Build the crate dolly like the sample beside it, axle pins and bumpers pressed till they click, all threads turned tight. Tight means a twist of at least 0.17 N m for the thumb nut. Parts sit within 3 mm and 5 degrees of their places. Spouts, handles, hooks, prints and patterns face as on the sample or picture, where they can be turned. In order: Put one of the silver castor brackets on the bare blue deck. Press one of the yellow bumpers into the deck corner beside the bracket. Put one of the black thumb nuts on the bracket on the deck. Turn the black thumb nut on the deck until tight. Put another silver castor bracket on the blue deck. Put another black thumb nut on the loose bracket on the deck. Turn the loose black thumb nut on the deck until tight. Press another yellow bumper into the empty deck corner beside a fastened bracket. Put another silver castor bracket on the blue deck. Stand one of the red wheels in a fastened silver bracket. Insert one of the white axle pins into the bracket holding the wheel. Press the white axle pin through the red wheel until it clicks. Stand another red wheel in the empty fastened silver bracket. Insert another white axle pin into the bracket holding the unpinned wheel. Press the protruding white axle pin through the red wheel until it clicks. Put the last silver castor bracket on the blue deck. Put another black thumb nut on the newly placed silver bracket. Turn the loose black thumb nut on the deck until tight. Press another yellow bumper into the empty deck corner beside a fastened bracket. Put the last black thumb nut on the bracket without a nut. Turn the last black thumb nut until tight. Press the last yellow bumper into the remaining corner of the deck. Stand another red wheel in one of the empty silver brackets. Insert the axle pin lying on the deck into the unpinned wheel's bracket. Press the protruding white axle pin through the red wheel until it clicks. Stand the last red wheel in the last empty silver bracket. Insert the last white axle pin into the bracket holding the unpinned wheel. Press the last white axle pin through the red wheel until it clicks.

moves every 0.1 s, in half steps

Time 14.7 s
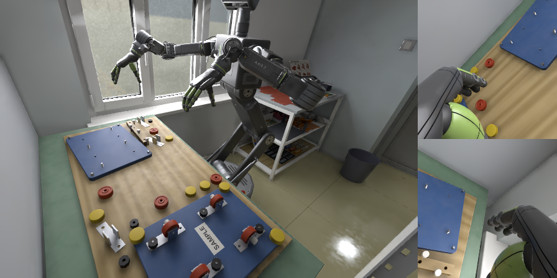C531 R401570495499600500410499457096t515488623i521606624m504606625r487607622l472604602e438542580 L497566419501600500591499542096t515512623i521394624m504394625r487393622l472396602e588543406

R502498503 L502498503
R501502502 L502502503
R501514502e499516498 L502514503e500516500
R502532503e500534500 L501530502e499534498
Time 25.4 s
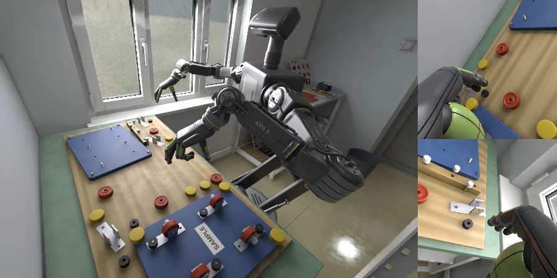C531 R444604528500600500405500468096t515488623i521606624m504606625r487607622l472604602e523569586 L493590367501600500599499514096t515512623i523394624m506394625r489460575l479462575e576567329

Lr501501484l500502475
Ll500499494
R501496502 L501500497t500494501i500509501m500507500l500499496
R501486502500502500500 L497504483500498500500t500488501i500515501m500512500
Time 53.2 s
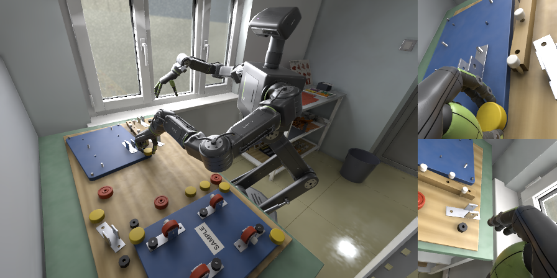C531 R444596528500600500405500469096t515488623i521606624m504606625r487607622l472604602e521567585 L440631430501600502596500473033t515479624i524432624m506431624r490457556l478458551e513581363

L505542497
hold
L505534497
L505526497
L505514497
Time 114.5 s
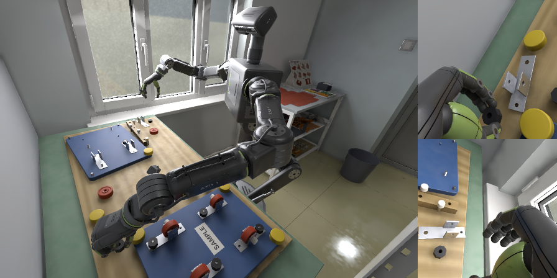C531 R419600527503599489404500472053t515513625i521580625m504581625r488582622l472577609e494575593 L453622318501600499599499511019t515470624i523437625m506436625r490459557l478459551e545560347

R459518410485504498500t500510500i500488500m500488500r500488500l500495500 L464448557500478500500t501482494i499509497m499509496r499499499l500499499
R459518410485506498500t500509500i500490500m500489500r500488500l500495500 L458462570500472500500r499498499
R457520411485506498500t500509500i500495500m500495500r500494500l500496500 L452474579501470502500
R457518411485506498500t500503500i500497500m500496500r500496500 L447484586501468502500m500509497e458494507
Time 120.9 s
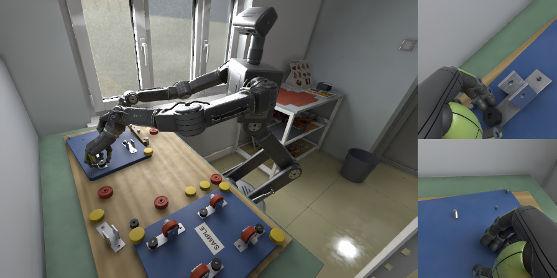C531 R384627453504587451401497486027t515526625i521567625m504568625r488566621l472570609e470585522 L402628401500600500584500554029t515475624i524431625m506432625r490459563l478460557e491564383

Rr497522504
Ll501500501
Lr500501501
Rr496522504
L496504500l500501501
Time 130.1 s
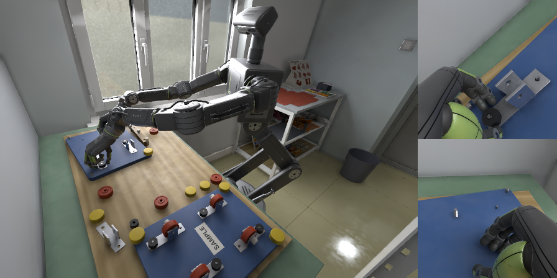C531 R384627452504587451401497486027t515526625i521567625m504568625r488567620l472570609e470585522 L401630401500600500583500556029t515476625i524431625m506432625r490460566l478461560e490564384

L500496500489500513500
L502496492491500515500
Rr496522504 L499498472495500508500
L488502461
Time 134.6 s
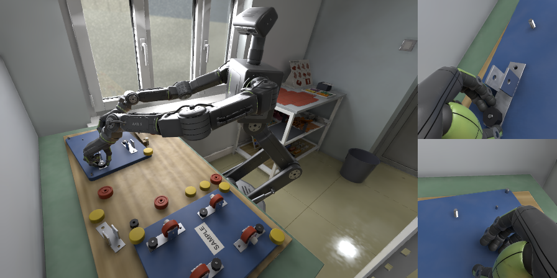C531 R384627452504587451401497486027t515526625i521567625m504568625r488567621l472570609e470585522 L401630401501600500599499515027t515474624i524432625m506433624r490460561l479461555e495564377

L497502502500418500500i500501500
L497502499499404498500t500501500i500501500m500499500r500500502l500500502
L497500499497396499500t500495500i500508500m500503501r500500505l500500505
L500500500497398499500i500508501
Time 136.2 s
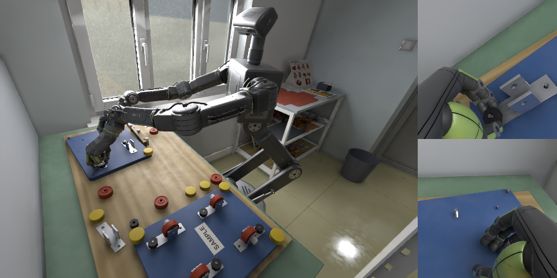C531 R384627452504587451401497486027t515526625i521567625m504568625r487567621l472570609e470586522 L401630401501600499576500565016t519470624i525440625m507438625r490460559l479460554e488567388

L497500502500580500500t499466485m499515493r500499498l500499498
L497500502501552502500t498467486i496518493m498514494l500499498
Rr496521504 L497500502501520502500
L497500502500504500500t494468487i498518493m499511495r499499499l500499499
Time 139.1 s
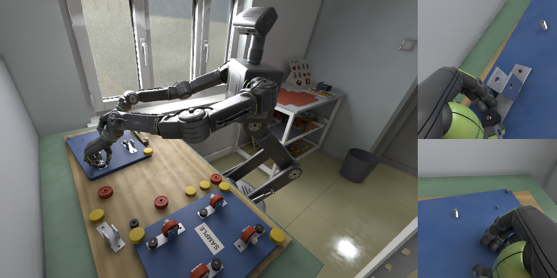C531 R384627452504587451401497486027t515526625i521567625m504568625r488567621l472570609e470585522 L401630401500600500598500522025t520474624i524435626m505435625r490457556l478458551e494567379

L499502498500498500500t496502500m501497501r500502507l501502505
L497500499t498500500r500501504l500500504
L497490499t499499500r500499503l500501502
L497480499t499499500r500500502l500500502
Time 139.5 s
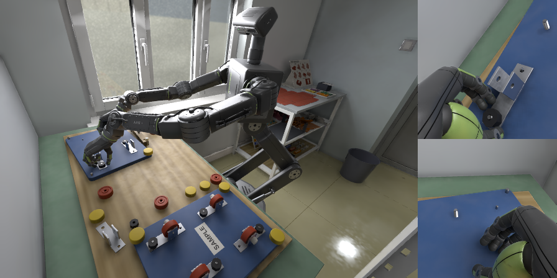C531 R384627452504587451401497486027t515526625i521567625m504568625r488567621l472570609e470585522 L401629401500600500597500523032t516477624i524430626m506430626r490459563l478460556e494567378

L500472496r500500502e502478492
L503470486t499505500i500495500m500495500
L509470473t500512500i500488500m500488500r500501501l501500502
L516476457499502498500t500511500r500501501
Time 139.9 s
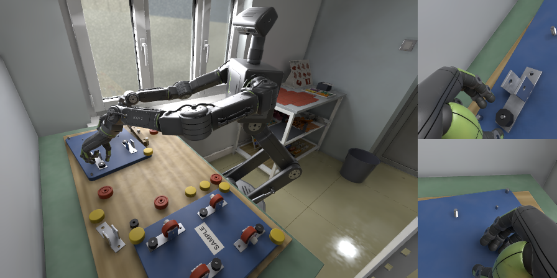C531 R384627452504587451401497486027t515526625i521567625m504568625r488567621l472570609e470585522 L402623398500600500597500523042t515481625i524424626m506425626r490459565l478460558e496563375

L521484438499504498500
L527496425502504499500r500500501
L532504415502504499500
L533506412500506500500
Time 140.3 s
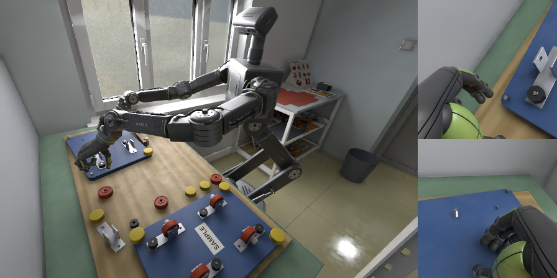C531 R384627452504587451401497486027t515526625i521567625m504568625r488567621l472570609e470585522 L408621385501600500598499521055t515488625i524418626m506418626r490460566l479460559e505562366

Rr496520505 L533508412500506500500e547494462
L533508412500504500500
L533506412500504500500
Rr496520504 L532508415499504498500
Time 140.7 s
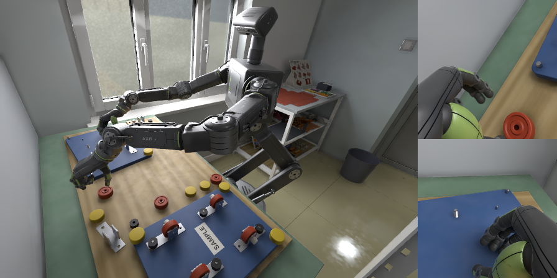C531 R384627452504587451401497486027t515526625i521567625m504568625r488567621l472570609e470585522 L416622363500600500599500517055t515488624i524418626m506418626r490459566l479460559e515562359

L529508421499504498500
L523506434500504500500
L518504449
L511502465
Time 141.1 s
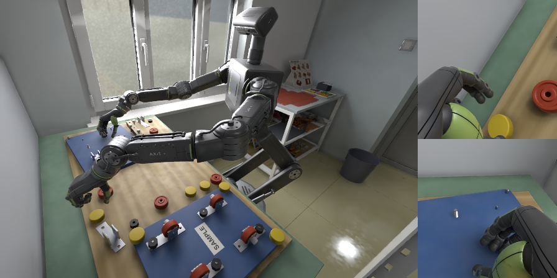C531 R384627452504587451401497486027t515526625i521567625m504568625r487567621l472570609e470585522 L422623349500600500599500514055t515488624i524418626m506418626r490459566l479460559e520563356

Rr496521504 L504502483
L499502494
hold
hold
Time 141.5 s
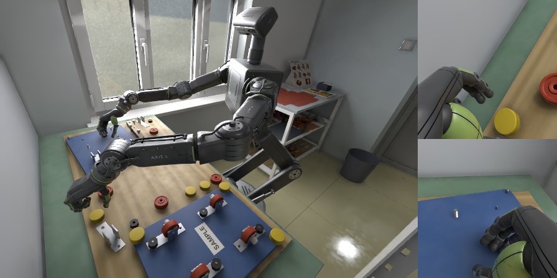C531 R384627452504587451401497486027t515526625i521567625m504568625r487567621l472570609e470585522 L423623345500600500599500514055t515488624i524418626m506418626r490459566l479460559e521563355

L497510502499502498500
L497518502
L497528502
Rr497522504 L497534502
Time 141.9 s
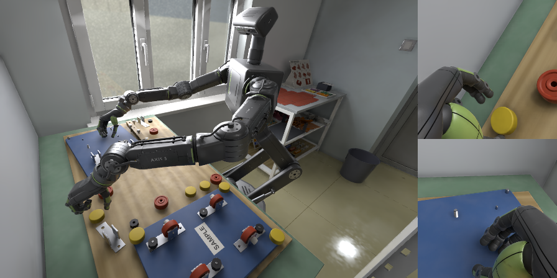C531 R384627452504587451401497486027t515526625i521567625m504568625r487567621l472570609e470585522 L423627345501600500599499513055t515488624i524418626m506418626r490459566l479460559e520565356

L497536502
L497532502
L496524500
L497518499
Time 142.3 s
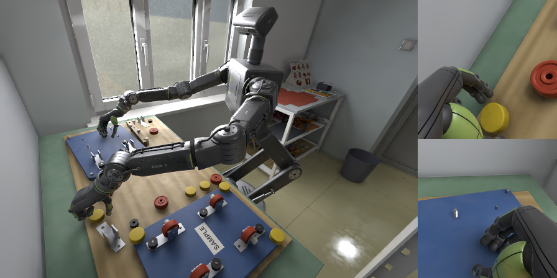C531 R384627453504587451401497486027t515526625i521567625m504568625r488567621l472570609e470585522 L423634346501600500599499513055t515488624i524418626m506418626r490459566l479460559e519568357

hold
Rr496523504
Lt500494500i500504500m500506500
hold
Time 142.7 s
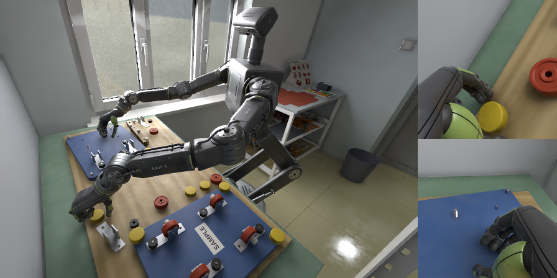C531 R384627453504587451401497486027t515526625i521567625m504568625r488567621l472570609e470585522 L423635345501600500599499513053t515487625i524419626m506419626r490459566l479460559e519568357

Li500505500m500506500
Lt500496500i500505500m500506500
Rr495523503 Lt500496500i500506500m500506500
L497502502t500496500i500506500m500506500
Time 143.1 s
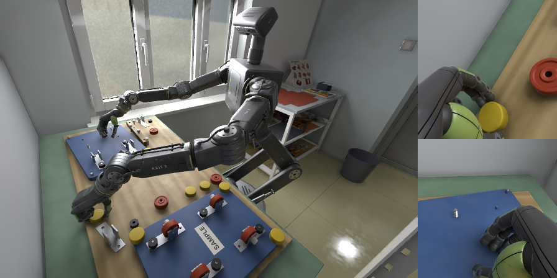C531 R384627453504587451401497486027t515526625i521567625m504568625r488567621l472570609e470585522 L423635345501600500599499513041t515482625i524424626m506427626r490459566l479460559e519568357

Lt500501500i500506500m500501499
Li500506500
Lt500492499i500505499m500506498
Lt502473494i499510497m500513496r500500497l500500498
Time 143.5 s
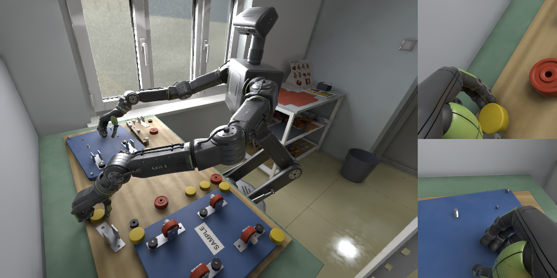C531 R384627452504587451401497486027t515526625i521567625m504568625r487568621l472570609e470585522 L423635345501600500599499513038t515483625i524431626m506429625r490459566l479460559e519568357

Rr496522504 Lt502470492i498511496m500513496
Lt503468490i498513496m499514495r500500497l501500497
Lt503468490i498515496m499516494r500500497
Ll501499498
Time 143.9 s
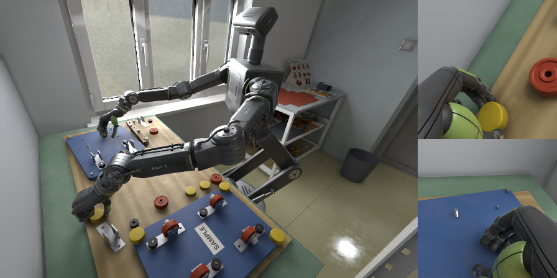C531 R384627452504587451401497486027t515526625i521567625m504568625r487568621l472570609e470585522 L423635346501600500599499513034t516479624i524430625m506430625r490460562l479460556e519568357

Lr500500497l500500498
Rr497521504 L498498501l500500498
L498490501r500499497l500500498
L496480500e501484497
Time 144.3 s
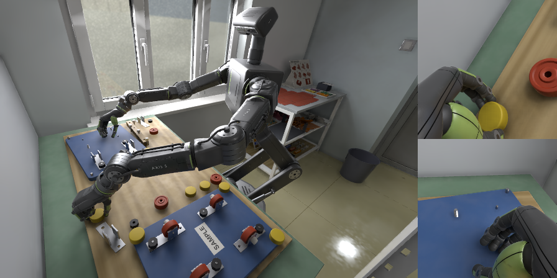C531 R384627452504587451401497486027t515526625i521567625m504568625r488568621l472570609e470585522 L423634346501600499599499513034t516479624i524430625m506430625r490459559l479460554e519568357

L491472505500502500500r500499497l500499498
L488466512
L481466526499502498500
L472468538499504498500r500499499l500499499
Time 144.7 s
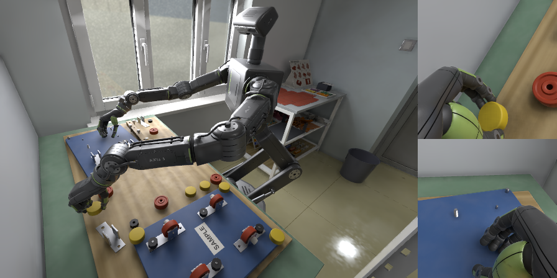C531 R384627452504587451401497486027t515526625i521567625m504568625r488568621l472570609e470585522 L421627348501600499599499512034t516479624i524430625m506430625r490459557l478459552e518564357

Rr496520504 L462480556500506500500
L453488569500508500500
L445494576500508500500
L443496579500508500500
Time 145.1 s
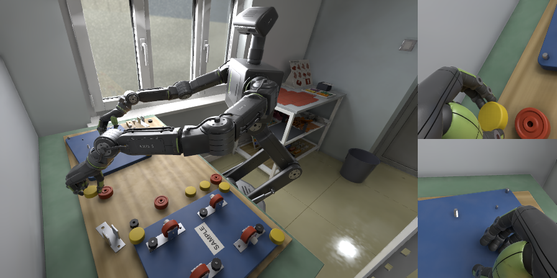C531 R384627452504587451401497486027t515526625i521567625m504568625r488568621l472570609e470585522 L412624362500600499600500507034t516479624i524430625m506430625r490458556l478458551e510564362

L443500579500508500500e447496544
Rr496520505 L445500578500508500500
L450498571500506500500
Rr496519505 L457498559500506500500
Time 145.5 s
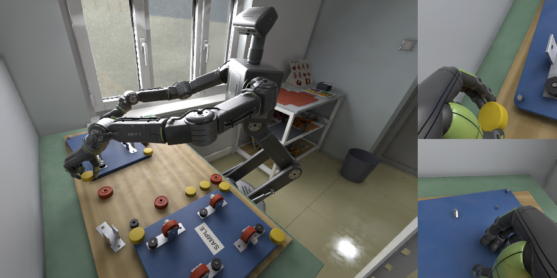C531 R384627452504587451401497486027t515526625i521567625m504568625r488567621l472570609e470585522 L401623378501600499600499501034t516479624i524430625m506430625r490458556l478458551e499564372

Rr496520504 L467500546500506500500
L478500532
L487500517
Rr496521504
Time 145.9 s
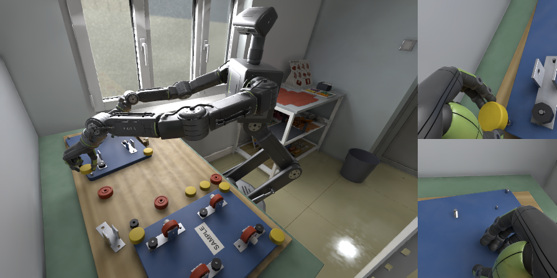C531 R384627452504587451401497486027t515526625i521567625m504568625r488567621l472570609e470585522 L396623386501600499600499498034t516479624i524430625m506430625r490458556l478458551e494564379

hold
hold
L502506503
L505514509
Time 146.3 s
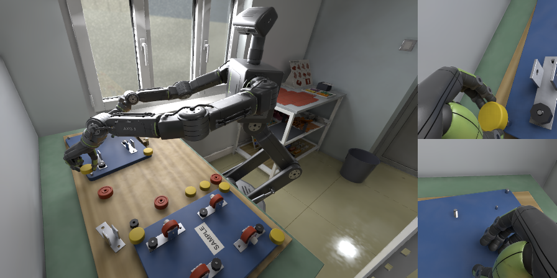C531 R384627452504587451401497486027t515526625i521567625m504568625r488567621l472570609e470585522 L396623386500600499600500498034t516479624i524430625m506430625r490458556l478458551e494565378

Rr496522504 L508518509
L505516509499500498500
L503516505
L499514503
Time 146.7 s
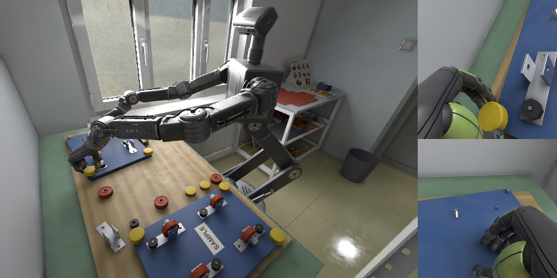C531 R384627452504587451401497486027t515526625i521567625m504568625r488567621l472570609e470585522 L398627387501600499600499499034t516479624i524430625m506430625r490458556l478458551e495566377

Rr496522504 L498514501
L497514502
L498514501
Rr496523504 L497510499
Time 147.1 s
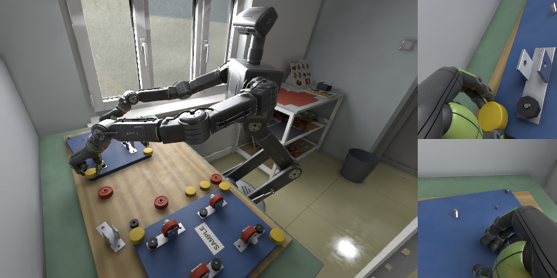C531 R384627452504587451401497486027t515526625i521567625m504568625r488567621l472570609e470585522 L398630388501600499600499499034t516479624i524430625m506430625r490458556l478458551e495567378

L497506499500498500500
hold
hold
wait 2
L498508501
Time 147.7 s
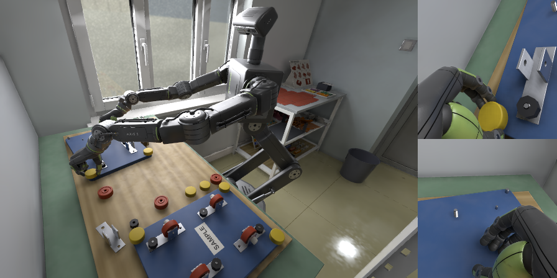C531 R384627452504587451401497486027t515526625i521567625m504568625r488567621l472570609e470585522 L397630388501600499600499499034t516479624i524430625m506430625r490458556l478458551e495568378

L498516501
Rr495523503 L500526500t502467489i497517495m500517493r499499499
L500536500t502463486i497519494m500519492
L500542500t503459483i497520493m500521491
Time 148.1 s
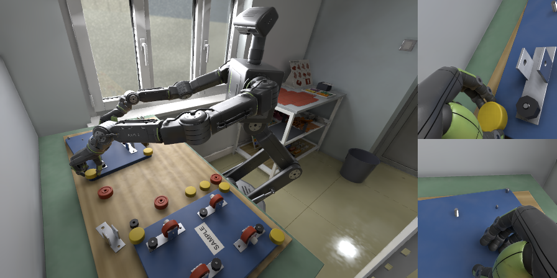C531 R385627453504587450401497486027t515526625i521567625m504568625r487570621l472570609e470585522 L397631388499600499600501500033t515480624i524432625m506431624r490457556l478458551e495569379

L500546500t504456482i497521493m499521492
Rr496519503 L502546499
hold
Rr496518504 L502538499
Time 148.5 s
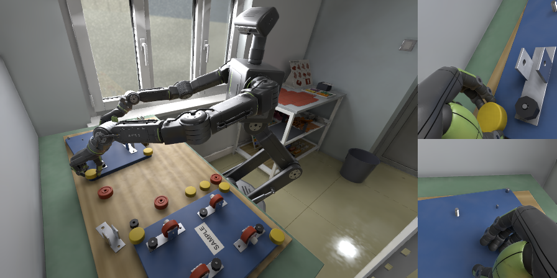C531 R385627453504587450401497486027t515526625i521567625m504568625r487571622l472570609e470585522 L397631388499600500600501500033t515480624i524433624m505432624r489457556l478458551e494569379

Rr497517504 L502530499
L501516497
Rr497517504 L501504497
Rr496518504 L502496499e504488491
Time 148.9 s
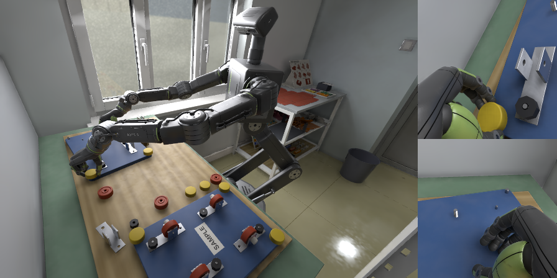C531 R384627453504587450401497486027t515526625i521567625m504568625r488567621l472570609e470585522 L397631388501600499600499499033t515479624i524432625m505431624r489457556l478458551e495569379

L500492500e503486493
L499490498
Rr496521504
Rr496522504
hold
Rr496523504 L497492499t503467489i498517495m500517494
L497494499t501488498i499506499m500506498
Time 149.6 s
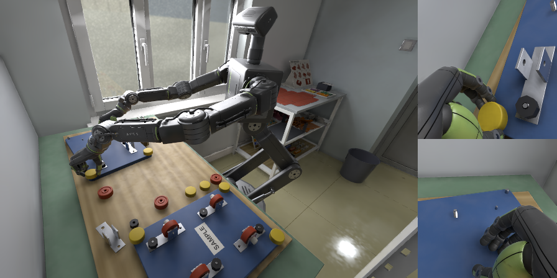C531 R384627452504587451401497486027t515526625i521567625m504568625r488566621l472570609e470585522 L397631388501600499600499499034t515479624i525431625m505431625r489457556l478458551e495567378

Rr495523504 L499496498500502500500t500501500i500499500m500499500
L500498500t500503500i500497500m500497500
Rr495524503 L500500500499500498500t500504500i500495500m500495500
Lt499509500i499489500m500489500r500502504l501502503
